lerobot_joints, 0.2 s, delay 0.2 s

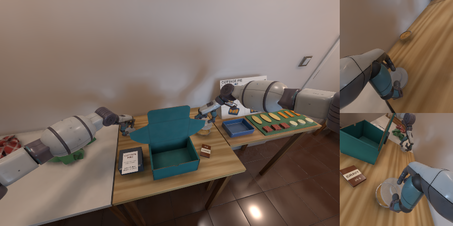R joints 96 51 -106 75 130 -54 -76, 736 -318 87, 0 -1 -100, 16 99 -1, 22, tips 24 29 134, 25 86 136, 9 55 79. L joints 65 43 -68 86 54 -49 20, 786 195 21, 0 -2 -100, -91 41 -1, 22, tips 24 -28 133, 26 -87 135, 8 -54 87. Torso joints 550. Base. Head -7 39. Camera 138 -10 681, 77 -9 -63, -12 -99 0
{"right_j1.pos": 95.9, "right_j2.pos": 51.5, "right_j3.pos": -106.1, "right_j4.pos": 74.6, "right_j5.pos": 130.4, "right_j6.pos": -54.4, "right_j7.pos": -76.5, "right_grip.pos": 18, "right_thumb_x.pos": 24.5, "right_thumb_y.pos": 28.5, "right_thumb_z.pos": 133.8, "right_index_x.pos": 25.2, "right_index_y.pos": 86.1, "right_index_z.pos": 135.7, "right_middle_x.pos": 8.8, "right_middle_y.pos": 55.5, "right_middle_z.pos": 78.5, "left_j1.pos": 65.3, "left_j2.pos": 43.5, "left_j3.pos": -67.7, "left_j4.pos": 86.4, "left_j5.pos": 53.9, "left_j6.pos": -48.7, "left_j7.pos": 19.9, "left_grip.pos": 18, "left_thumb_x.pos": 24.2, "left_thumb_y.pos": -28.4, "left_thumb_z.pos": 133.2, "left_index_x.pos": 25.5, "left_index_y.pos": -86.9, "left_index_z.pos": 135.0, "left_middle_x.pos": 8.4, "left_middle_y.pos": -54.3, "left_middle_z.pos": 87.3, "t1.pos": 550.0, "forward.pos": 0.0, "left.pos": 0.0, "turn_left.pos": 0.0, "pan.pos": -7.0, "tilt.pos": 39.0}

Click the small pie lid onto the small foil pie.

{"right_j1.pos": 95.8, "right_j2.pos": 51.4, "right_j3.pos": -106.1, "right_j4.pos": 74.4, "right_j5.pos": 130.5, "right_j6.pos": -54.5, "right_j7.pos": -76.6, "right_grip.pos": 5, "right_thumb_x.pos": 24.5, "right_thumb_y.pos": 33.5, "right_thumb_z.pos": 131.9, "right_index_x.pos": 26.2, "right_index_y.pos": 80.1, "right_index_z.pos": 133.7, "right_middle_x.pos": 8.8, "right_middle_y.pos": 55.3, "right_middle_z.pos": 79.3, "left_j1.pos": 68.9, "left_j2.pos": 39.0, "left_j3.pos": -67.3, "left_j4.pos": 83.0, "left_j5.pos": 56.9, "left_j6.pos": -51.4, "left_j7.pos": 15.7, "left_grip.pos": 6, "left_thumb_x.pos": 24.2, "left_thumb_y.pos": -32.4, "left_thumb_z.pos": 132.2, "left_index_x.pos": 25.5, "left_index_y.pos": -81.8, "left_index_z.pos": 134.0, "left_middle_x.pos": 8.4, "left_middle_y.pos": -54.4, "left_middle_z.pos": 81.5, "t1.pos": 550.1, "forward.pos": -0.1, "left.pos": 0.0, "turn_left.pos": 0.0, "pan.pos": -7.0, "tilt.pos": 39.0}
